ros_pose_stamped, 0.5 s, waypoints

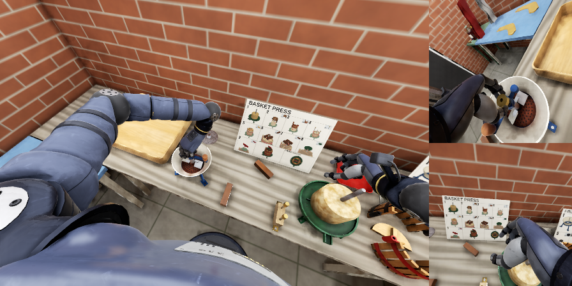R 450 -269 1099, 18 47 -87, 93 -37 0, 27, tips 15 18 125, 15 76 125, 6 44 74, -10 40 66, -21 39 60. L 454 235 953, 0 0 -100, 80 -60 -1, 23, tips 15 -29 123, 24 -68 125, 6 -67 124, -10 -41 63, -21 -39 57. Base. Head 17 55. Camera 120 21 1568, 55 17 -82, 29 -96 0
right_pose: {position: {x: 0.4500, y: -0.2694, z: 1.0990}, orientation: {x: -0.800, y: -0.542, z: -0.214, w: 0.146}}
right_gripper: {position: 0.0269}
right_thumb: {thumb_x: 0.0151, thumb_y: 0.0179, thumb_z: 0.1246}
right_index: {index_x: 0.0148, index_y: 0.0761, index_z: 0.1253}
right_middle: {middle_x: 0.0062, middle_y: 0.0435, middle_z: 0.0742}
right_ring: {ring_x: -0.0096, ring_y: 0.0400, ring_z: 0.0662}
right_little: {little_x: -0.0213, little_y: 0.0392, little_z: 0.0598}
left_pose: {position: {x: 0.4544, y: 0.2347, z: 0.9535}, orientation: {x: -0.894, y: -0.448, z: 0.001, w: 0.002}}
left_gripper: {position: 0.0227}
left_thumb: {thumb_x: 0.0154, thumb_y: -0.0294, thumb_z: 0.1232}
left_index: {index_x: 0.0236, index_y: -0.0675, index_z: 0.1250}
left_middle: {middle_x: 0.0057, middle_y: -0.0666, middle_z: 0.1242}
left_ring: {ring_x: -0.0099, ring_y: -0.0405, ring_z: 0.0627}
left_little: {little_x: -0.0207, little_y: -0.0389, little_z: 0.0567}
base: {forward: 0.0000, left: 0.0000, turn_left: 0.000}
head: {pan: 0.297, tilt: 0.959}

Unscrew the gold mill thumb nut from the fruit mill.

right_pose: {position: {x: 0.4495, y: -0.2692, z: 1.0993}, orientation: {x: -0.800, y: -0.542, z: -0.214, w: 0.146}}
right_gripper: {position: 0.0272}
right_thumb: {thumb_x: 0.0152, thumb_y: 0.0177, thumb_z: 0.1247}
right_index: {index_x: 0.0147, index_y: 0.0761, index_z: 0.1252}
right_middle: {middle_x: 0.0061, middle_y: 0.0433, middle_z: 0.0747}
right_ring: {ring_x: -0.0096, ring_y: 0.0399, ring_z: 0.0655}
right_little: {little_x: -0.0210, little_y: 0.0387, little_z: 0.0592}
left_pose: {position: {x: 0.4538, y: 0.2361, z: 0.9546}, orientation: {x: -0.696, y: -0.718, z: 0.001, w: 0.001}}
left_gripper: {position: 0.0074}
left_thumb: {thumb_x: 0.0193, thumb_y: -0.0648, thumb_z: 0.1064}
left_index: {index_x: 0.0208, index_y: -0.0454, index_z: 0.1171}
left_middle: {middle_x: 0.0049, middle_y: -0.0477, middle_z: 0.1164}
left_ring: {ring_x: -0.0099, ring_y: -0.0415, ring_z: 0.0573}
left_little: {little_x: -0.0207, little_y: -0.0397, little_z: 0.0529}
